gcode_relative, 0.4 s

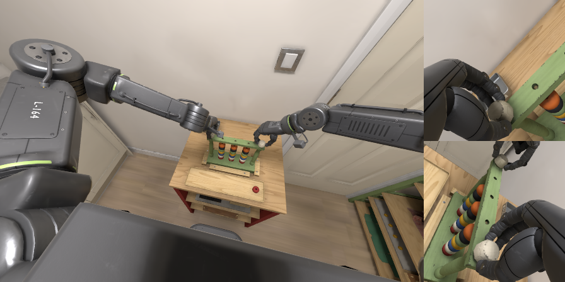R 483 -114 1009, -1 -2 -100, 29 96 -2, 21, tips 13 22 105, 19 57 105, 4 55 105, -8 35 47, -18 35 43. L 485 94 1008, 0 0 -100, -99 16 0, 21, tips 12 -22 104, 20 -55 105, 5 -56 105, -9 -35 47, -18 -35 43. Base. Head 12 54. Camera 125 15 1468, 57 12 -81, 21 -98 0

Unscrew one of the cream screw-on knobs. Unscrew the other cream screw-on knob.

T1 G91 G1 X0.1 Y0.5 Z-0.1 A-0.1 B0.2 C44.5 S6.2
T1 M100 (little) -0.3 1.0 -0.1
T2 G91 G1 X0.2 Y0.3 Z-0.3 A0.3 B0.4 C44.2 S6.3
T2 M100 (thumb) 1.6 -0.4 0.0
